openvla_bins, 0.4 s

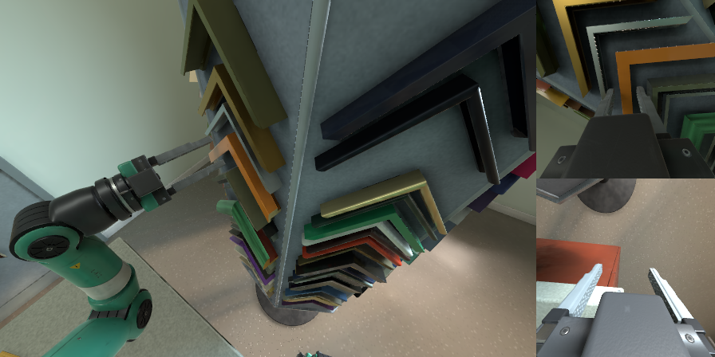R 138 624 644, 0 68 73, 83 41 -38, 80. L -106 -47 369, 76 -48 44, 46 88 15, 37. Base. Camera 1878, 0 -68 -73

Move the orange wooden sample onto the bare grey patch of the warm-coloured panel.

128 128 128 128 128 128 255 138 121 134 128 126 128 118 128 128 128
